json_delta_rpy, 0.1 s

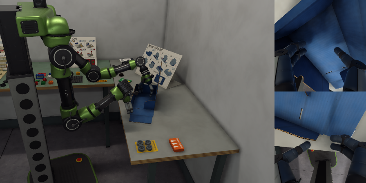R 465 -147 841, 24 7 -97, -13 -99 -10, 45, tips 0 -31 129, 12 30 131, -12 31 131. L 668 6 847, -1 1 -100, 38 -93 -1, 73, tips 0 46 145, 12 -44 147, -12 -44 147. Base. Camera -28 -1275 1613, 39 80 -46, 91 -42 4

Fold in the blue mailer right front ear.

{"left": {"position": {"x": -0.5, "y": 0.6, "z": -6.1}}}
